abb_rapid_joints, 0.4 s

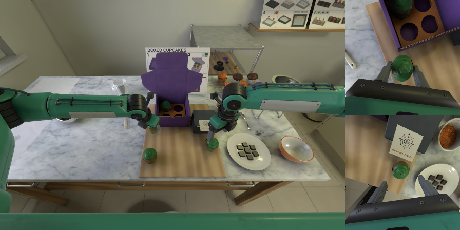R joints 93 49 -104 123 86 -79 42, 471 -197 137, 0 1 -100, 52 -85 -1, 82. L joints 84 38 -101 115 62 -66 55, 554 97 88, 31 -16 -94, -48 -87 -1, 54. Torso joints 744. Base. Head 0 48. Camera 135 -1 633, 67 0 -74, 0 -100 0
T_ROB_R: MoveAbsJ [93.3,49.4,-103.6,122.9,85.9,-79.3,42.3], vmax, fine, tool0;
T_ROB_R: g_MoveTo 81.9;
T_ROB_L: MoveAbsJ [83.6,38.0,-101.5,114.9,61.5,-66.1,54.8], vmax, fine, tool0;
T_ROB_L: g_MoveTo 54.4;
Set_torso [744.2];
Set_base [0.0,0.0,0.0];
Set_head [-0.1,47.9];

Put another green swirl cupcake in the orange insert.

T_ROB_R: MoveAbsJ [93.3,49.4,-103.6,122.8,85.9,-79.3,42.2], vmax, fine, tool0;
T_ROB_L: MoveAbsJ [91.3,36.1,-97.1,112.8,73.2,-70.5,49.4], vmax, fine, tool0;
T_ROB_L: g_MoveTo 52.2;
